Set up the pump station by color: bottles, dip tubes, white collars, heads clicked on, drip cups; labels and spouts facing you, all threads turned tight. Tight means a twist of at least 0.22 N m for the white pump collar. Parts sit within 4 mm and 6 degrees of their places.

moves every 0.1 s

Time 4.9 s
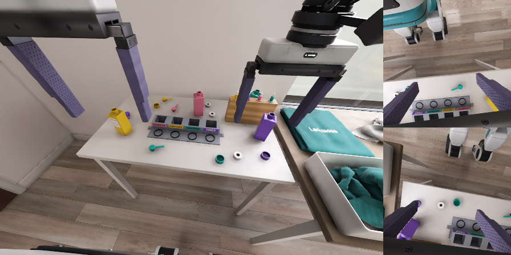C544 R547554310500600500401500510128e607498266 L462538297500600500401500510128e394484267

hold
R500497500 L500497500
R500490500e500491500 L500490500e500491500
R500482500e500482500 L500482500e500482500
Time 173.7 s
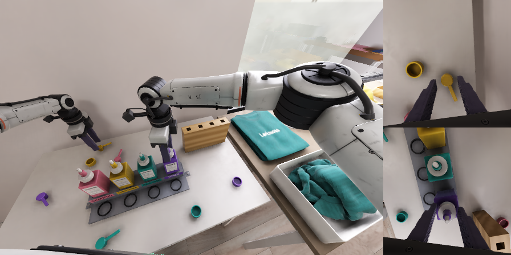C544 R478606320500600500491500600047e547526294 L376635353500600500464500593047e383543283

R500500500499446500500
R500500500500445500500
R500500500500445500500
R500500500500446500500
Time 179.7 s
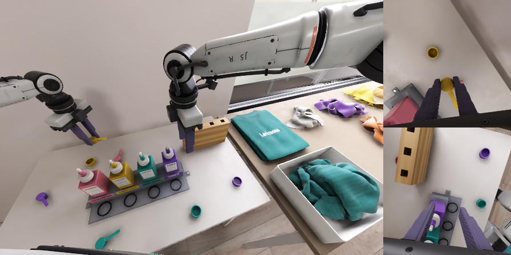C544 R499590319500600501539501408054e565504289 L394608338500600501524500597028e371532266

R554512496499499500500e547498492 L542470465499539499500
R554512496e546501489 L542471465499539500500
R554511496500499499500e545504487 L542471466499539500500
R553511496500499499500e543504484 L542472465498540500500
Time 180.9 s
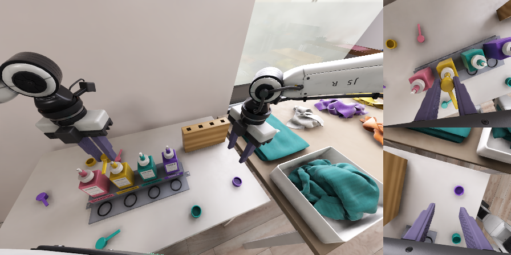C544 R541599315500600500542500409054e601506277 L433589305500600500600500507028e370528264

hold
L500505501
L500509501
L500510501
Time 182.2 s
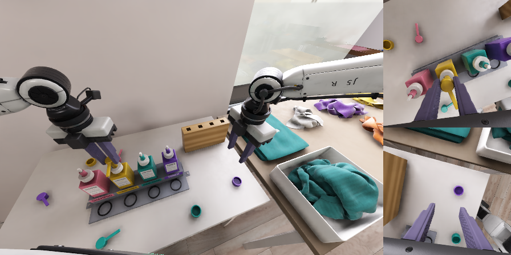C544 R541599315500600500541500409054e600506277 L433595306500600501600500506028e370529265

L499503500
L499495500
L500492500
hold
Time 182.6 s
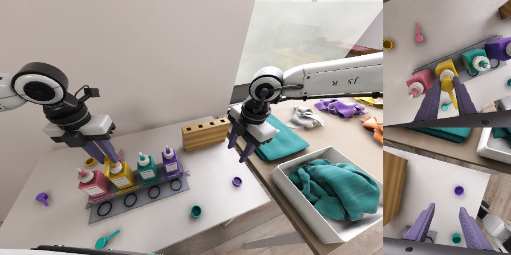C544 R541599315500600500541500409054e601506277 L433593305500600500600500506028e370529264

L501496500
L500497500
hold
hold
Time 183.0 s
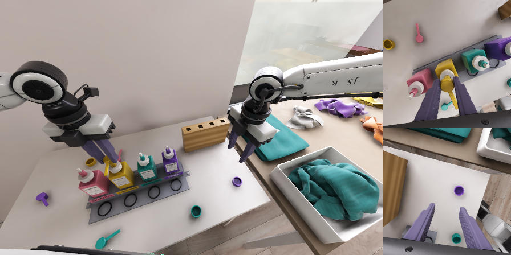C544 R541599315500600500541500409054e601506277 L433593305500600500600500506028e370529264

L500501500e501495500
L500504500e500496499
L500505500e500501500
L500504500
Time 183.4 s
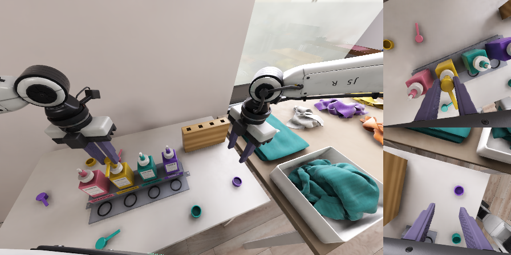C544 R541599315500600500541500409054e601506277 L433595305500600500600500506028e370528264

hold
L500502500
hold
hold
L500501500500500500518
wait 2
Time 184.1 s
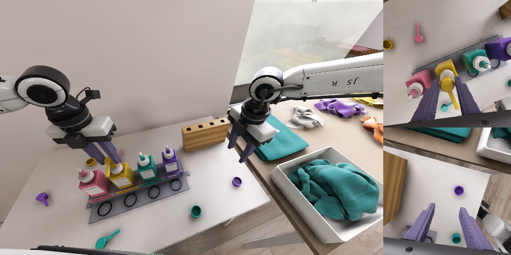C544 R541599315500600500541500409054e601506277 L433595305500600500600500506045e370528264

hold
hold
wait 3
L500489500
L499478501500499500500
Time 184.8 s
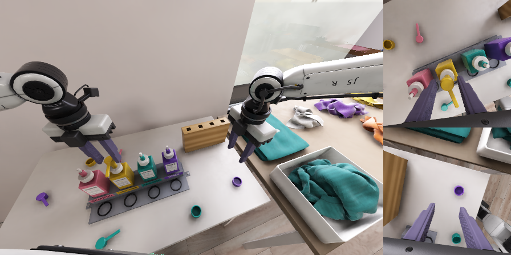C544 R541599315500600500541500409054e601506277 L433592305500600500600500506046e370528264

L493474508500498500500
L485478517500496500500
L476495527499494500500
L470513535499493500500
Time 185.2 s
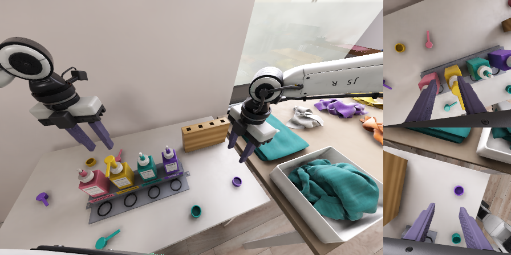C544 R541599315500600500541500409054e601506277 L425586315501600499599499514046e370527264

L469527536500493501500
L471535533501493501500
L475541529501494501500
L479546525501495500500e504506508
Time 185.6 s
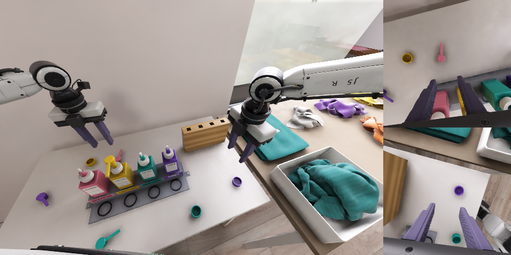C544 R541599315500600500541500409054e601506277 L413602329500600499597500524046e371531266

L483551519501496500500
L487553515501497501500
L491555510501498501500
L495552507
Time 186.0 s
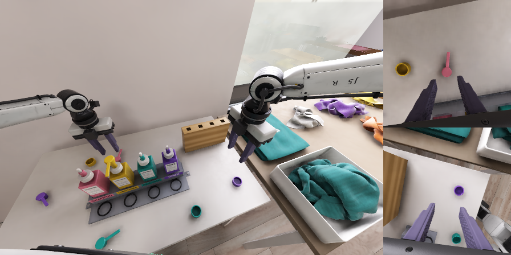C544 R541599315500600500541500409054e601506277 L408622334500600499596500528046e373535271

L497542503501499500500
L499528501
L500514500
hold
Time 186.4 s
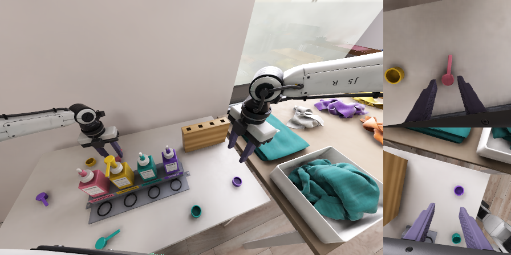C544 R541599315500600500541500409054e601506277 L407635335500600500596500528046e375539274

hold
hold
L501508501
L501516501e505502507
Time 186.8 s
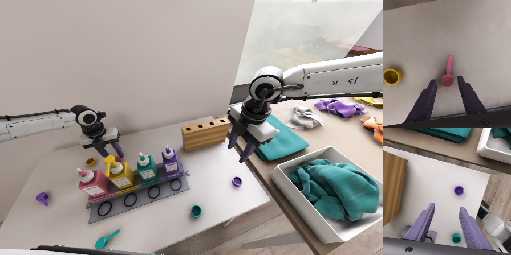C544 R541599315500600500541500409054e601506277 L407638335500600500596500528046e375540274

L501517501
L500514500
L500509500
hold
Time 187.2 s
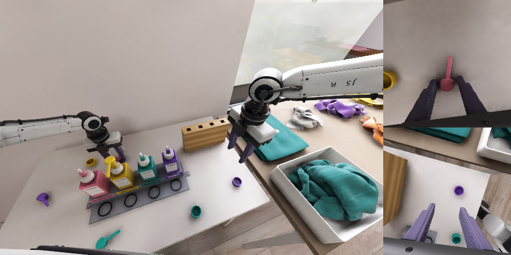C544 R541599315500600500542500409054e601507277 L407644335500600500596500528046e377542276

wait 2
L500499500500500500476
hold
L500500500
hold
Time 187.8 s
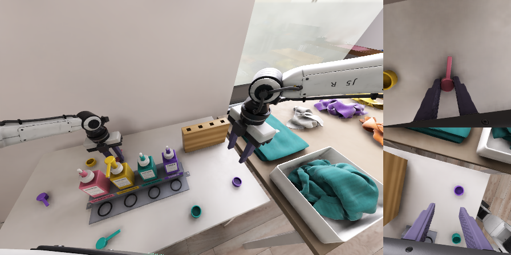C544 R541599315500600500541500409054e601506277 L407643335500600500596500528029e377542276

hold
hold
L500494500
L500483499500499500490
L500468498500495500500
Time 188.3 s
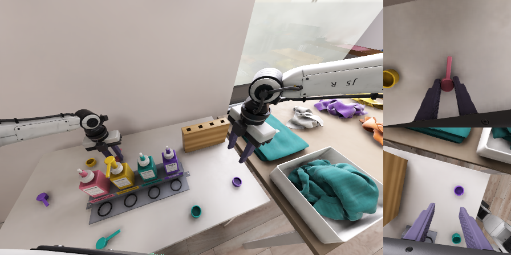C544 R541599315500600500541500409054e601506277 L407640335500600500596500529028e376541275

L500455496500488500500
L501449492500479500500
L501451487499468500500
L501459485499461500500
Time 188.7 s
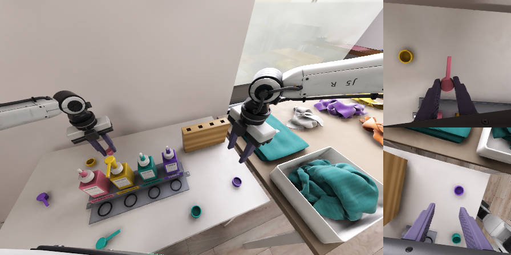C544 R541599315500600500541500409054e601506277 L408621333500600501586500552028e371535268

L501468484499459500500
L501475484499458500500e494493486
L501480484499458500500e495494488
L502483484499458499500e495497488
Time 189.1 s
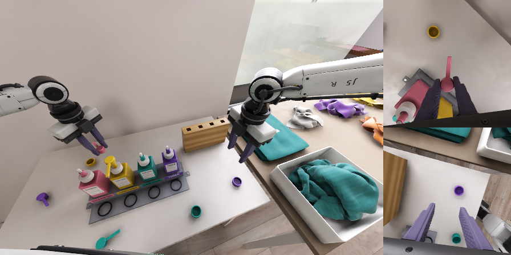C544 R541599315500600500541500409054e601507277 L408607326500600501538500592028e368532261

L502485484500457499500
R500500500 L502485484500457500500
L501485484499458500500
L501485484499458500500
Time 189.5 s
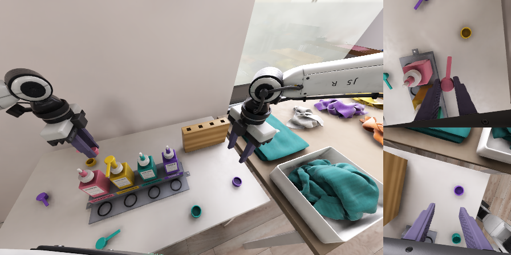C544 R541599315500600500541500409054e601506277 L409599318500600501467499594028e366532255

L501485484499458500500
L502485484500458500500
L502485484500457500500
L501485484499457499500
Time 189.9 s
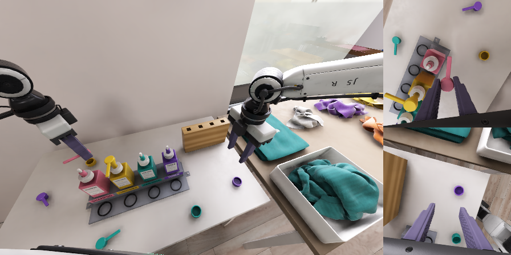C544 R541599315500600500541500409054e601506277 L409593310499600501416499554028e365533250

L501485484499458499500
L502485484499458500500
L502485484500457500500
L501489485500458500500
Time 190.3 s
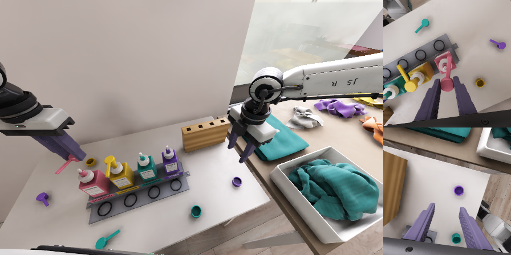C544 R541599315500600500541500409054e601506277 L410586303500600501400500492028e363533246

L501497485499460499500
L501506488499468499500
L501514493500481500500
L500514497500492500500
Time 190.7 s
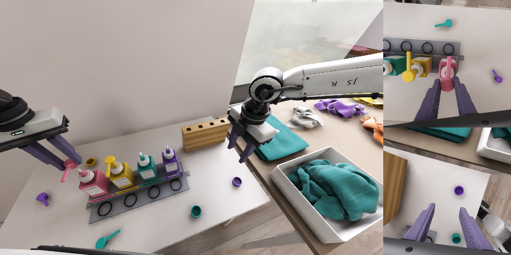C544 R541599315500600500541500409054e601506277 L410588298500600500415500448028e363535242

hold
L500501500
hold
hold
L500505499500501500500
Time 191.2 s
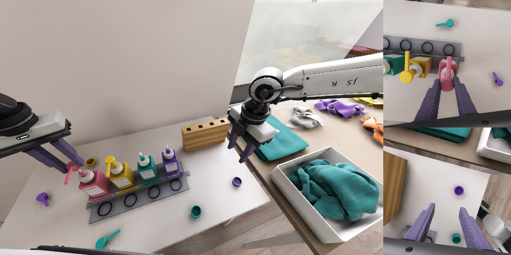C544 R541599315500600500541500409054e601506277 L410589298500600500416500446028e363535241

L500510499500502500500
L500511500
L500510500
L500511500
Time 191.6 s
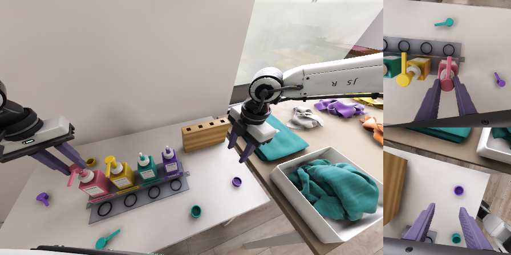C544 R541599315500600500541500409054e601506277 L410593298500600500415500448028e362535241

L500512500
L500514500
L500516500
hold
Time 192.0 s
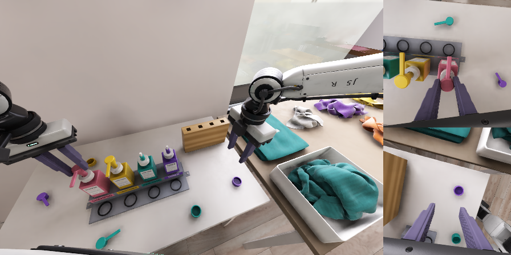C544 R541599315500600501541500409054e600506277 L410595298500600501415500448028e362535241

hold
hold
L500503500
L500495500
L500492500
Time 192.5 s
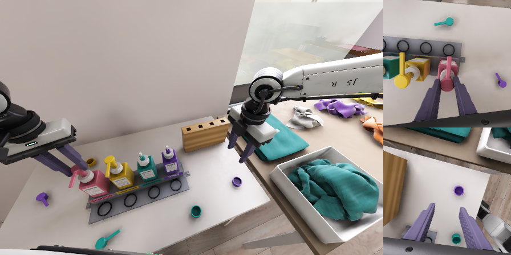C544 R541599315500600500541500409054e601506277 L411594297500600500415500448028e363535240

L500493500
L500496500
hold
hold
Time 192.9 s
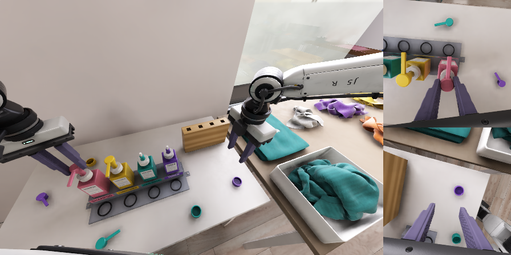C544 R541599315500600500541500409054e601506277 L410593298500600500415500448028e363535240

hold
L501501500
L501503500
L500504500
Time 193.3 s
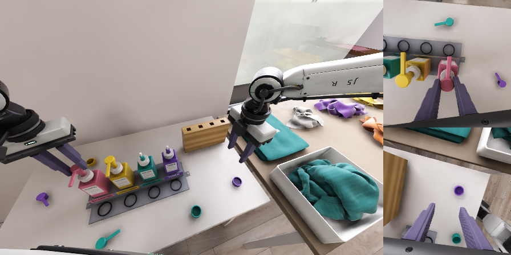C544 R541599315500600500541500409054e601506277 L411594298500600500415500448028e363535240

L500504500
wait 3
L500502500500500500518
hold
hold
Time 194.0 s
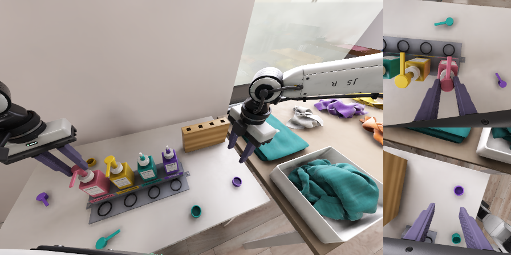C544 R541599315500600500541500409054e601506277 L410595298500600500415500448028e362535240

hold
hold
hold
hold
hold
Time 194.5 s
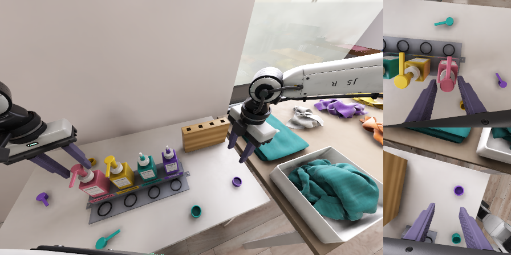C544 R541599315500600500541500409054e601506277 L410595298500600500415500448046e362535240

L500488500
L498476499
L488473498500498500500
L475478498500495500500
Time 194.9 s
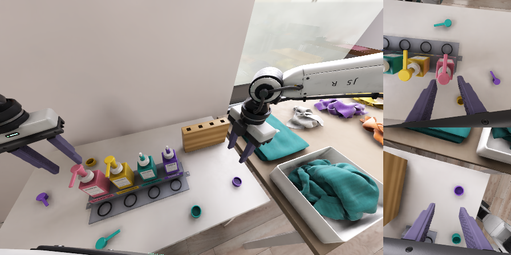C544 R541599315500600500541500409054e601506277 L407586297500600501416501446046e362535239

L461495497500492500500
L451512496499489500500
L449523495499489500500e501509469
L450528495500490501500e502509474
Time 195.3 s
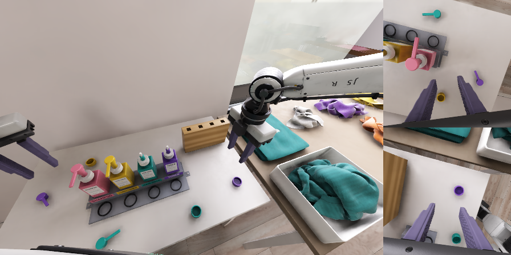C544 R541599315500600500541500409054e601506277 L386591296501600500425501433046e362538227

L451530496500490501500
L452531496500490501500
L454533496501490501500
L456536497501491501500
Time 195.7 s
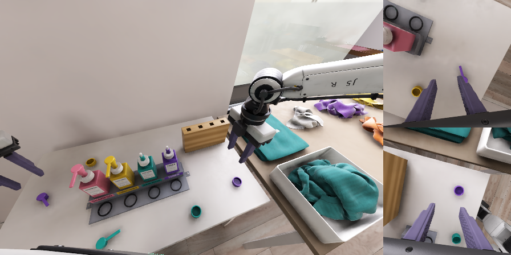C544 R541599315500600500541500409054e601507277 L365606294501600500437500423046e363539219

L459540497500491501500e500501499
L464543498500492501500e500503503
L472547498501494501500
L479548499501496501500
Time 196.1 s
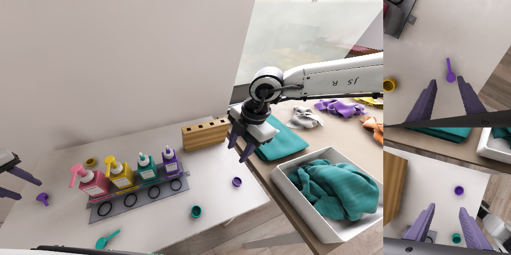C544 R541599315500600500541500409054e601506277 L351623293501600500445500417046e363539220

L488540499
L495527501501499501500
L499514501
hold
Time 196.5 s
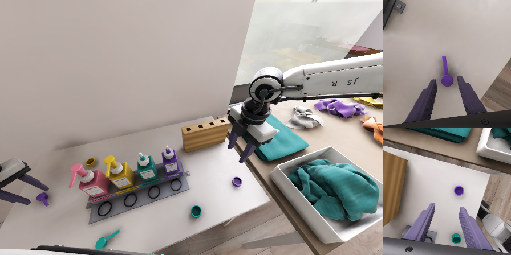C544 R541599315500600500541500409054e601506277 L348636292500600500447500415046e362539225

L500500500500500500500
hold
L500501500
L500508501
L499515501
L499517500
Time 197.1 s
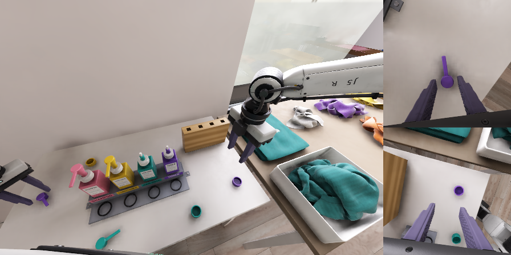C544 R541599315500600500541500409054e601506277 L347639293500600500447500415046e362539227

L500514500
L501508500
hold
hold
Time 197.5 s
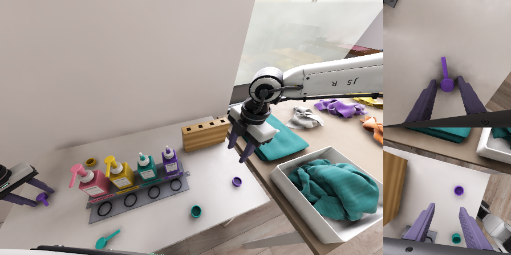C544 R541599315500600500541500409054e601506277 L347643292500600500447500415046e362538229

hold
L499499500500500500476
hold
L500500500
hold
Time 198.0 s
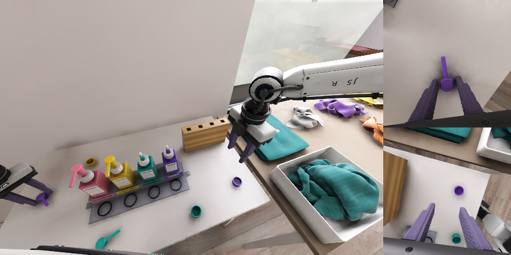C544 R541599315500600500541500409054e601506277 L347643292500600500447500415030e362538229

hold
hold
L500494501
L501482501500500500490
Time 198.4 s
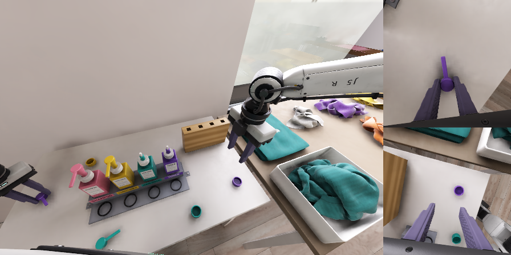C544 R541599315500600500541500409054e601506277 L347641293500600500447500415028e362538228

L502467500e501503484
L503454500e502505480
L506446501
L509444502499502500500
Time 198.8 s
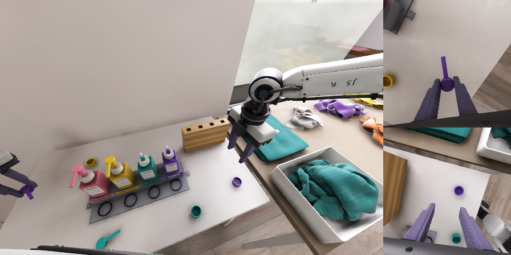C544 R541599315500600500541500409054e601507277 L349620293500600501446500416028e363540220

L514445503499503500500
L519446504499503499500
L526449505499504499500
L534454507500505500500e499502511
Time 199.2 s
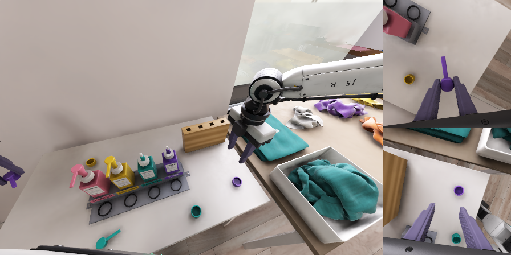C544 R541599315500600500541500409054e601507277 L359597295499600500442500419028e363539220

L541461509500506500500
L547469511499507499500
L551478512499508499500
L555486512500508499500
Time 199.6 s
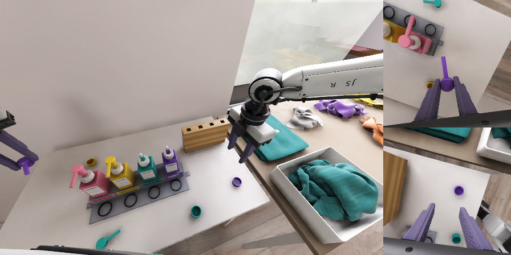C544 R541600315500600500541500409054e601507277 L380585300499600500433500426028e362538228

L556492512500508499500
L557496512500509499500
L557499512499509499500
L557499513500508499500
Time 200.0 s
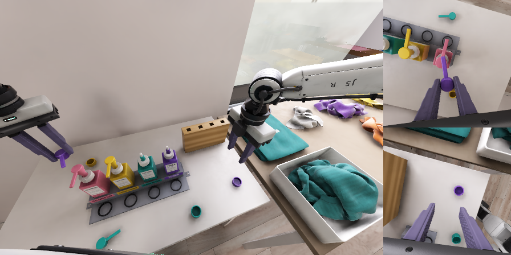C544 R541600315500600500541500409054e601507277 L405583305499600500424499435028e363534243

L557499513500508499500
L556499512500509499500
L557499513500509499500
L557499513500508499500e524486546
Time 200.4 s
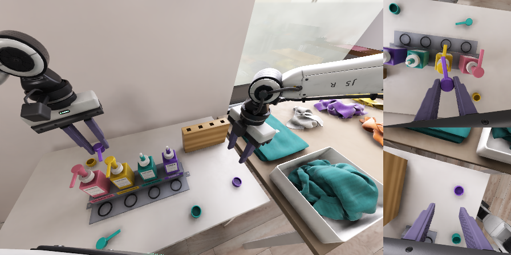C544 R541600315501600500541500409054e601506277 L431582310499600499416499446028e370530264

L556498512500508499500
L556498512501509499500
L557499513501509499500
L556499513501508499500
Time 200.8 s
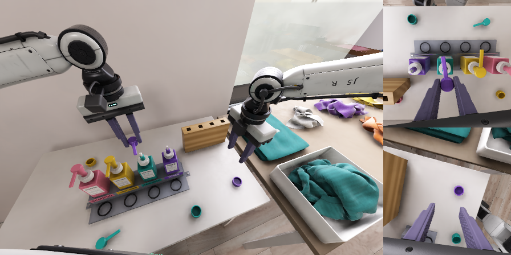C544 R541599315500600500541500409054e601506277 L456581316499600500410499457028e385524285

L555503512500508499500
L553510512500508500500e545497531
L542515510501506500500
L524519506501504499500
